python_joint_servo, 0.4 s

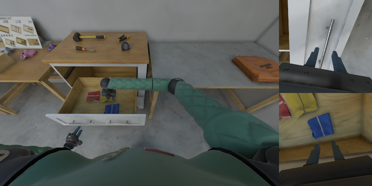R joints 60 5 -90 91 60 -83 87, 605 269 651, 0 9 -100, 0 -100 -9, 34. L joints 38 77 -121 112 -68 -70 55, 369 531 518, 93 0 -37, -37 -1 -93, 39. Torso joints 620. Base. Head 0 53. Camera 133 7 1371, 60 0 -80, 0 -100 1
right.servo_j([1.049, 0.082, -1.574, 1.587, 1.050, -1.442, 1.514])
right.gripper.move(0.034)
left.servo_j([0.658, 1.352, -2.117, 1.953, -1.193, -1.218, 0.963])
left.gripper.move(0.039)
torso.move(0.620)
base.move(0.000, 0.000, 0.000)
head.move(0.000, 0.919)

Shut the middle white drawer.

right.servo_j([1.113, 0.122, -1.550, 1.718, 1.110, -1.564, 1.570])
left.servo_j([0.665, 1.341, -2.113, 1.942, -1.188, -1.205, 0.964])
left.gripper.move(0.043)
torso.move(0.619)
head.move(-0.001, 0.919)
